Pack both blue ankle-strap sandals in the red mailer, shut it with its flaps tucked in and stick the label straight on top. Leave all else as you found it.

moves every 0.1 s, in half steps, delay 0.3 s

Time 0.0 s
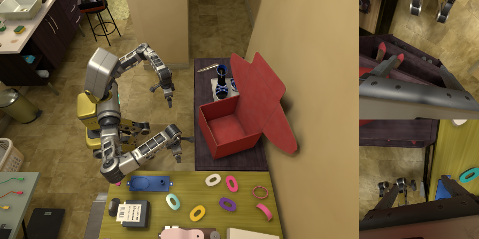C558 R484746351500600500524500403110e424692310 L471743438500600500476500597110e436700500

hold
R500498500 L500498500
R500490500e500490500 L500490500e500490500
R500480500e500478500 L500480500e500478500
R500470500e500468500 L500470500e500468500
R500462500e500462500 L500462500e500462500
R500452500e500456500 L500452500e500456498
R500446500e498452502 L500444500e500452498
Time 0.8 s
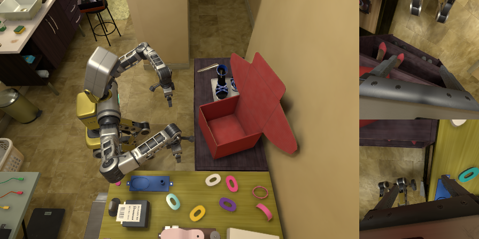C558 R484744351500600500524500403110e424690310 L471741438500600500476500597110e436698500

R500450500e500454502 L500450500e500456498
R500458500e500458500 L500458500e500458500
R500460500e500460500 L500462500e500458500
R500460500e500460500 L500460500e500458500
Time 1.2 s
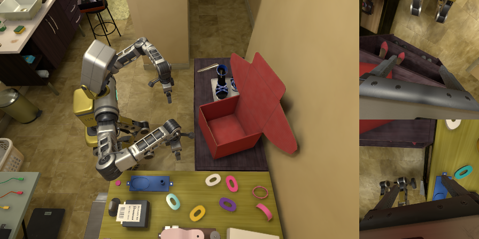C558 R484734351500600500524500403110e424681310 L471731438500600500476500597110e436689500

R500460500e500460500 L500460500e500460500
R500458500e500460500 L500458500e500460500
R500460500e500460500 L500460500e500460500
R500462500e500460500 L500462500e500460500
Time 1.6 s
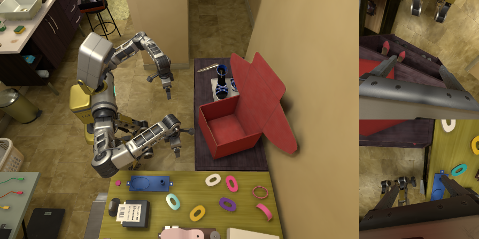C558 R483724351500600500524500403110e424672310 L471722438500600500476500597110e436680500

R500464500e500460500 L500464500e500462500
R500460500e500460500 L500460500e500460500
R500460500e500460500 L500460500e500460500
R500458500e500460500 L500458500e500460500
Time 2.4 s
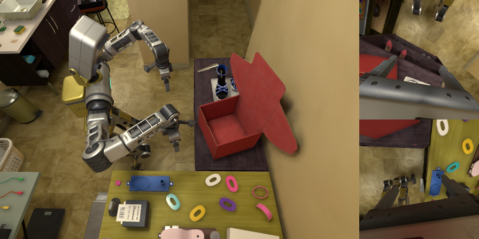C558 R483707351500600500524500403110e424655310 L471704438500600500476500597110e436662500

R500462500e500462500 L500462498e500462500
R500464500e500462500 L500464500e500462500
R500464500e500462500 L500462500e500462502
R500464500e502462500 L500464500e500462502
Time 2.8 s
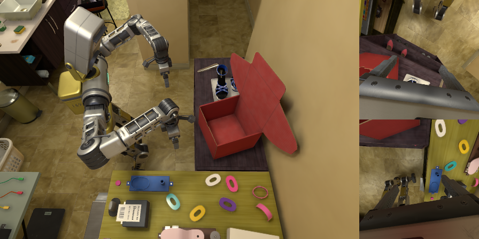C558 R483699351500600500524500403110e424646311 L471696438500600500476500597110e436654500

R500468500e502462498 L500468500e502464502
R500478500e502470498 L500478500e502472504
R500488500 L500488500e500484502
hold
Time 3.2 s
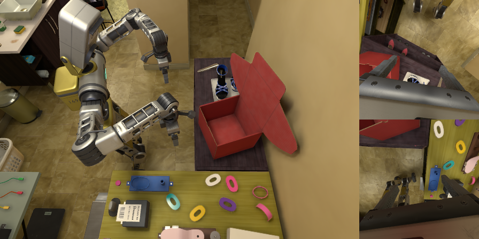C558 R483691351500600500524500403110e424638310 L471688438500600500476500597110e436646500

hold
hold
hold
hold
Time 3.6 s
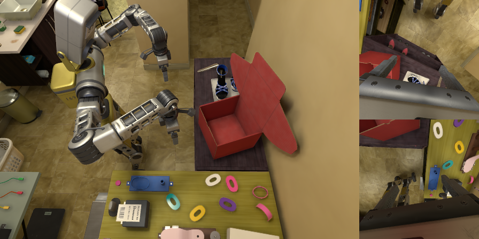C558 R483688351500600500524500403110e424634310 L471685438500600500476500597110e436642500

R490498497496516504500
R479496496493534511500
R471496495491544513500
R469496495491548513500
R469494495492550515500 L500500500
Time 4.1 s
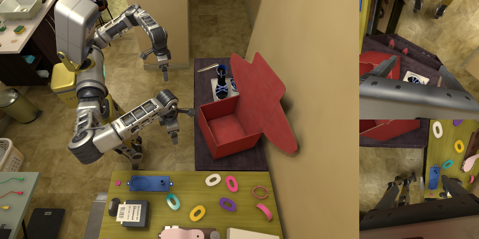C558 R483688351499600499520499402110e424634310 L471685438500600500476500597110e436642500

R470494497492550515500
R470494497492550515500
R470494497492550515500
R472496497491546513500
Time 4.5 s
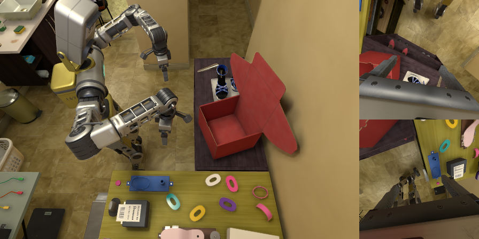C558 R476687350488599495486494401110e423630313 L471685438500600500476500597110e436642500

R476496499493538511500
R486498499497522506500
R494498499498508504500
hold
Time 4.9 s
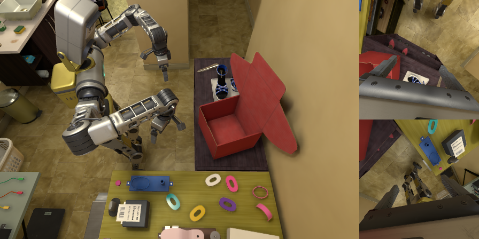C558 R470686349476597496452484413110e422626314 L471685438500600500476500597110e436642500

R500500500500500500500
B500500499
B502500493
B506500481
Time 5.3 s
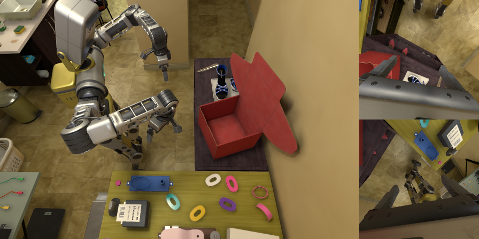C558 R468685349472596497444481419110e421626315 L471685438500600500476500597110e436642500

B510500466
B514499453
R500500498 B517499442
L500500496 B520499434
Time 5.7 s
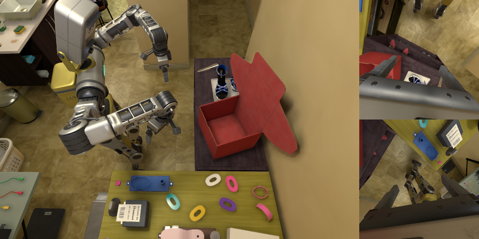C558 R467685347472596497442481421110e420626314 L472685436500600500478500598110e439642499

R500500498 B521499428
B522498425
B522498425
B521499428
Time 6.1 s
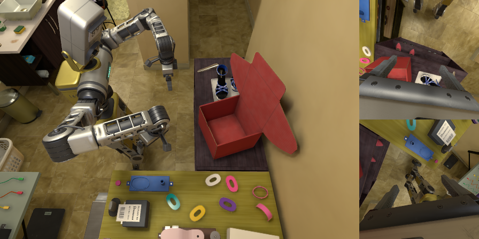C558 R460685333472596502430481431110e408626308 L480685420500600500494500600110e458642487

B519499434
B516499443
B513499453
B510500465
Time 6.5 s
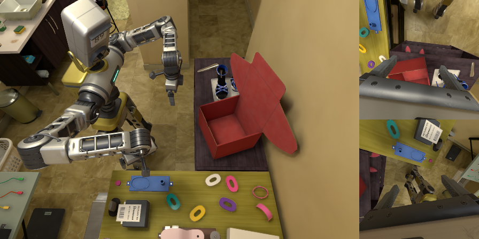C558 R448685317473596508417481448110e391626304 L486685397500600500517500599110e479642467

R500500502 L500500502 B506500479
L502500504 B504500495
R502498502 B509500511
B521500528
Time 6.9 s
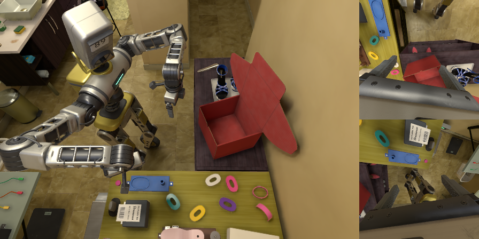C558 R438685307475596512410481461110e380626303 L487685381500600500531500595110e491642452

L506502501 B535501544
R508502501 B546502556
R506502501 B552503564
B554504568
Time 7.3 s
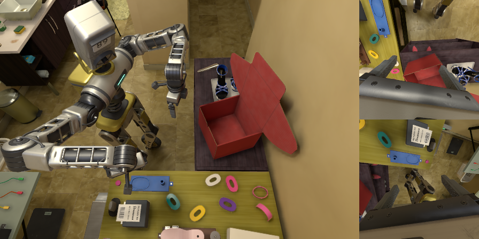C558 R444685308475596511411482459110e387626302 L491685382500600500529500596110e494642453

B553504567
R500498502 B549503561
B540502551
B529501537
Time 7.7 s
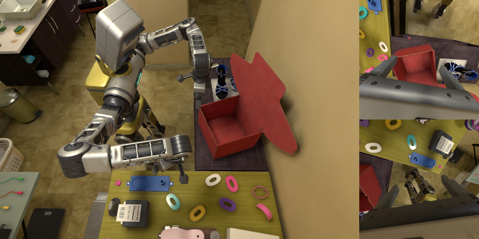C558 R486686314473596507420481443110e430626297 L518685396500600500511500599110e507642466

R494500499 B515500520
hold
R494500497 L494498497
hold
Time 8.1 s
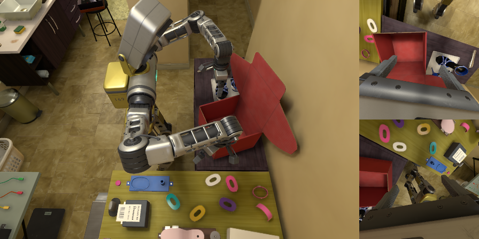C558 R519685325472596502430481431110e466625300 L539685411500600500495500600110e516642479

L502500500
hold
hold
hold
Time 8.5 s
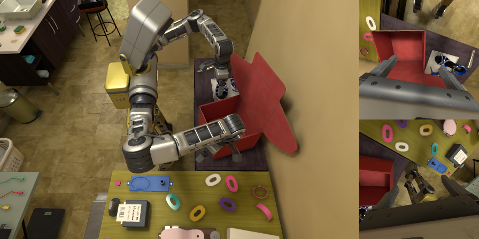C558 R520685325472596502430481431110e468626300 L538685412500600500494500600110e517642480

R530518499510512485460 L501506510500500498460
R562536497521524470460 L504512520502500498460
R584546495526530461460 L507518529504502496460
R596548492529534455466 L508522533504502496460
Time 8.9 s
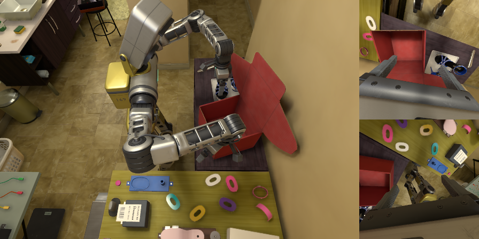C558 R520685325472596502430481431110e468626300 L539685412500600500494500600110e517642479

R601542487531536450500 L508524539503502494466
R601532483531536450500 L508526541503502494500
R600518477531534448500 L509526543503502494500
R601506469530532446500 L509526545505502493500
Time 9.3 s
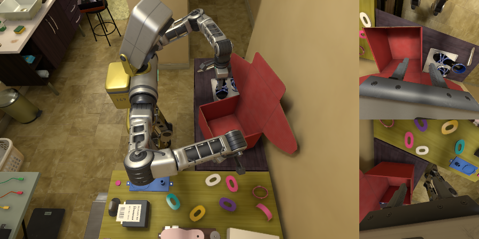C558 R536694324501597522417513446052e466637293 L540688418503600502495498600039e516644485

R603490465528528445500e490584485 L509526545505502493500
R603476463526522441500e495562492 L509526543503502494500
R601456469519514438500e508578497 L509526543503502494500
R596438480509504435500 L509526543505502493500
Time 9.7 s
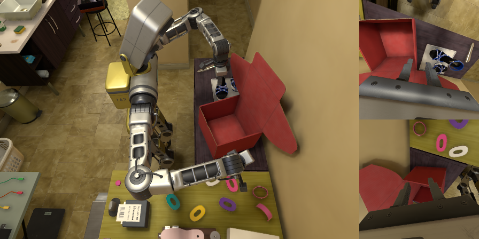C558 R558699319543582538419554475046e463656287 L542694427508600504496496600034e515646493

R587424501495488438500 L510526541505502493500
R573416524482474444500 L511526543503502494500
R555416546469466451500 L509526545503502494500
R538422556461464456500 L509526545503502494500
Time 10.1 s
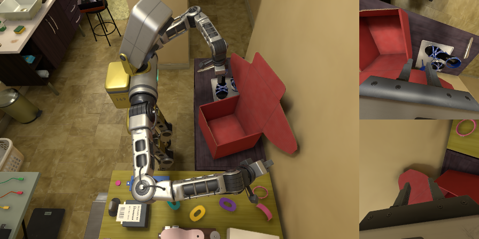C558 R578690313577549542450586492046e465674287 L544700436513599507498493600034e513649500

R524430558458464462500 L509526543503502494500e481506532
R516440559456464466500 L509526543505502493500
R510448557452464467500 L509524543505502493500
R506454554450464469500 L508526541503502494500
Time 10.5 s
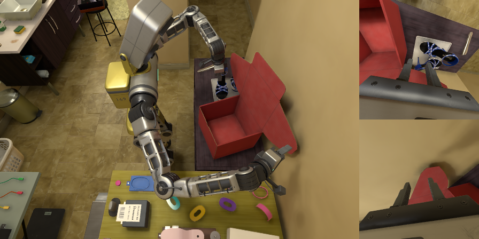C558 R591673321580529553489593466046e482688294 L546705446518598509499491600034e510652508

R501460550451464471500 L509526543503502492500
R499466548451464471500 L509526543503502492500
R497474545451464471500 L509526543505500493500
R496480541449466473500 L509526543505502493500
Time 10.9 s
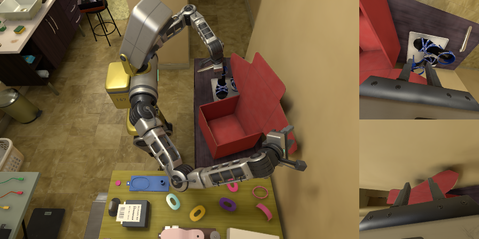C558 R594661333571531563522575437046e495685301 L548711455523597512500488599034e506654514

R496486535449466473500 L511524543503502494500
R497490532449464473500 L509526543503502494500
R499498528447464475500 L509526543503502494500
R500502522447466477500 L509526543505502493500
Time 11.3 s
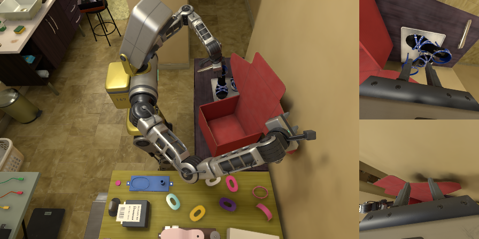C558 R593655342561543567553541425046e504678306 L550717464529595515500485599034e502657520

R500508518445466478500 L509526543505502493500e478506520
R501512514446466480500 L508524541503502494500
R507518507446464482500 L508522539503502494500
R508524503446464484500e512472519 L508522535503500494500
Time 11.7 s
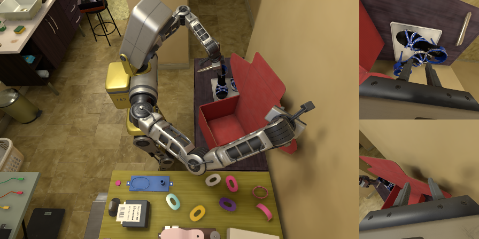C558 R593654349553558562576501435046e510671312 L552722473533593517501482598034e497661525

R512530499444464484500e510476517 L507518529
R513534493444464486500e510480517 L504512522502502496500
R517540486445464490500 L501508512
R518542482445466492500 L500502504
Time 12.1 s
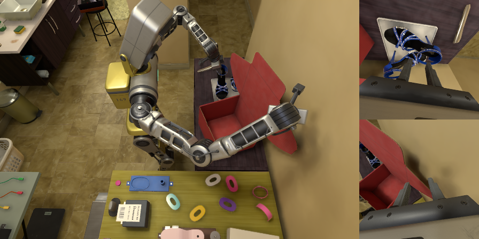C558 R594658351547574548587468463046e514665316 L554727482538591519501479598034e493662529

R520542482447468492500
R518534482455472493500
R511520489474484497500
hold
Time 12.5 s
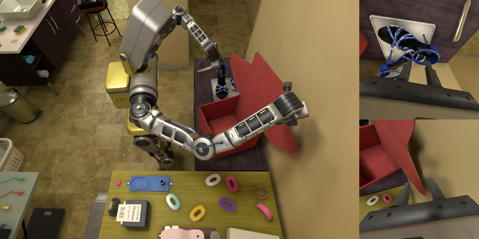C558 R598666348543586527589454504046e517661321 L555729485540590519502479598034e491663531

hold
hold
hold
L510524501500498500500
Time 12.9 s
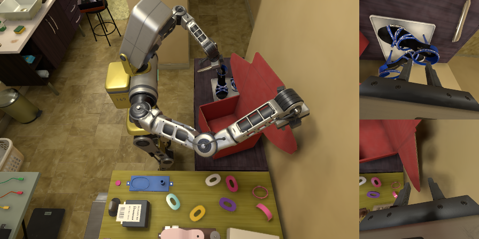C558 R600671345543589513586455525046e518661322 L555729485540590519502479598034e491663531

L522548500
L526558501
L526556499
L522554500
L520550500
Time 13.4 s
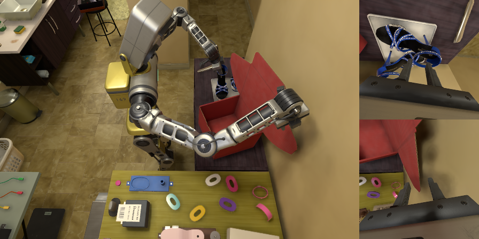C558 R600671345543589513586455525046e518661322 L557734485539590520501479598034e493665529

L512530501
L504510500
hold
L500500500
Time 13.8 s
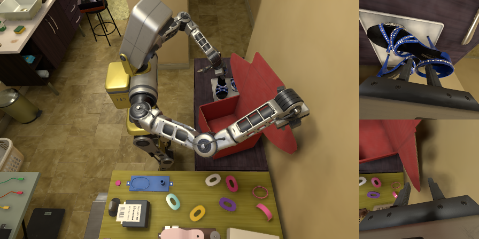C558 R600671345543589513586455525046e518661322 L562745485539590520501478598034e497671526

L500500500500500500466
hold
hold
hold
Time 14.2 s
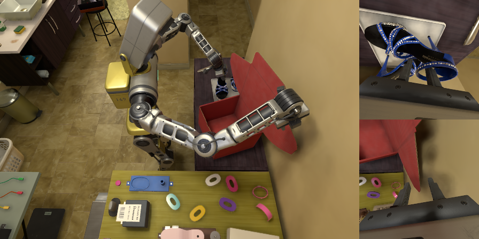C558 R600671345543589513586455525046e518661322 L563747485539590519501479598034e498671526

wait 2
L500494500
L502474500
L502450500e495474507
L500440500e492466505
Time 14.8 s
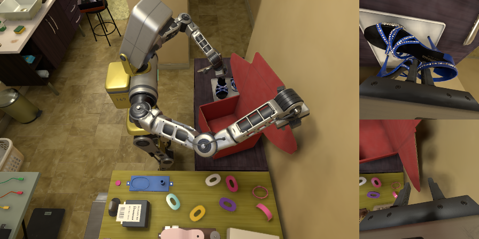C558 R600671345543589513586455525046e518661322 L563747485539590520501478598011e498671525

L498442500e489474509
L498464500e496486502
L500486498
hold
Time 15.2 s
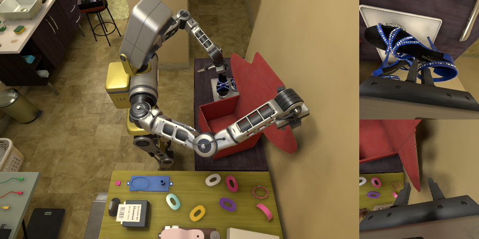C558 R600671345543589513586455525046e518661322 L563737485539590520501478598011e497667526

hold
L487470491
L474442481
L464418468498502500500
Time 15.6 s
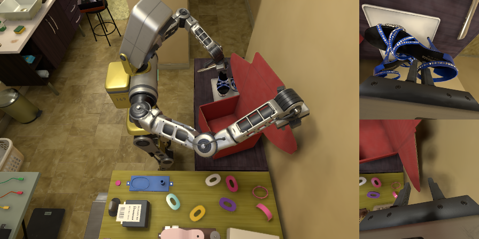C558 R600671345543589513586455525046e518661322 L563734485539590520501478598011e496665527

L462412460500504500500
L463410452500510500500
L466414443500518500500e501458492
L471418433498528500500e506456483
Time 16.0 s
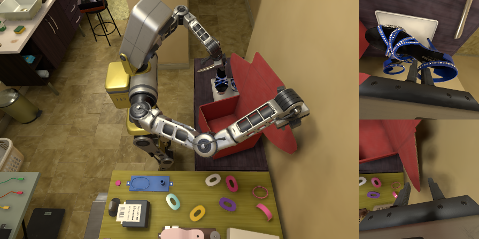C558 R600671345543589513586455525046e518661322 L557722480539590519502479598011e495661528

L476422424500536500500e512460479
L485430413500542498500e521466470
L492440404500544498500e528468461
L499452398498544500500e535472452
